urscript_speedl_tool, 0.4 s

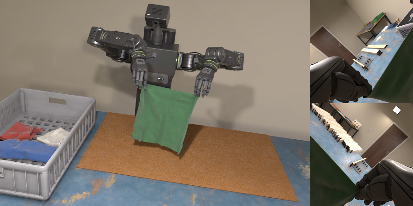R -1 489 1231, 6 96 -28, 19 -29 -94, 0, tips 9 38 105, 19 42 105, 1 41 107, -10 38 102, -23 40 92. L 229 489 1205, -12 96 -26, 40 29 87, 0, tips 13 -37 105, 21 -38 104, 6 -41 107, -11 -38 103, -24 -40 92. Base. Camera 807, 4 41 91, 99 -10 0

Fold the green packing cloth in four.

speedl(in_tool([-0.003, -0.002, -0.002, 0.00, 0.00, 0.00]), a=5) # right
rq_move(255) # right
set_thumb([0.000, 0.000, 0.000]) # right
set_index([0.000, 0.000, 0.000]) # right
set_middle([0.000, 0.000, 0.000]) # right
set_ring([0.000, 0.000, 0.000]) # right
set_little([0.000, 0.000, 0.000]) # right
speedl(in_tool([0.000, 0.000, 0.000, 0.00, 0.00, 0.00]), a=5) # left
rq_move(255) # left
set_thumb([0.000, 0.000, 0.000]) # left
set_index([0.000, 0.000, 0.000]) # left
set_middle([0.000, 0.000, 0.000]) # left
set_ring([0.000, 0.000, 0.000]) # left
set_little([0.000, 0.000, 0.000]) # left
set_base([0.000, 0.000, 0.000])
